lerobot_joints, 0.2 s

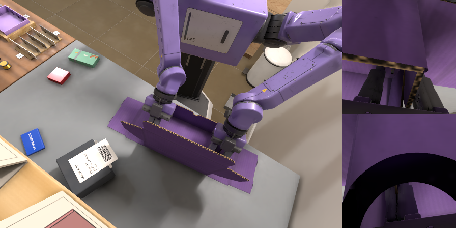R joints 155 -7 26 123 -95 -32 138, 526 -110 36, 68 -11 -73, 16 99 1, 6. L joints 141 21 31 114 -77 -36 80, 550 125 24, 50 -9 -86, 18 98 0, 40. Torso joints 590. Base. Camera 748 -55 618, -47 -1 -88, -23 97 12
{"right_j1.pos": 155.1, "right_j2.pos": -7.2, "right_j3.pos": 25.6, "right_j4.pos": 122.5, "right_j5.pos": -95.1, "right_j6.pos": -31.9, "right_j7.pos": 137.6, "right_grip.pos": 7, "left_j1.pos": 141.3, "left_j2.pos": 21.0, "left_j3.pos": 31.2, "left_j4.pos": 113.7, "left_j5.pos": -76.9, "left_j6.pos": -36.3, "left_j7.pos": 79.8, "left_grip.pos": 43, "t1.pos": 590.2, "forward.pos": 0.0, "left.pos": 0.0, "turn_left.pos": 0.0}

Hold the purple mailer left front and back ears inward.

{"right_j1.pos": 153.7, "right_j2.pos": -7.2, "right_j3.pos": 25.0, "right_j4.pos": 121.6, "right_j5.pos": -94.0, "right_j6.pos": -31.1, "right_j7.pos": 136.2, "right_grip.pos": 0, "left_j1.pos": 140.6, "left_j2.pos": 20.7, "left_j3.pos": 31.7, "left_j4.pos": 112.7, "left_j5.pos": -75.6, "left_j6.pos": -36.9, "left_j7.pos": 78.8, "left_grip.pos": 0, "t1.pos": 589.3, "forward.pos": 0.0, "left.pos": 0.0, "turn_left.pos": 0.0}
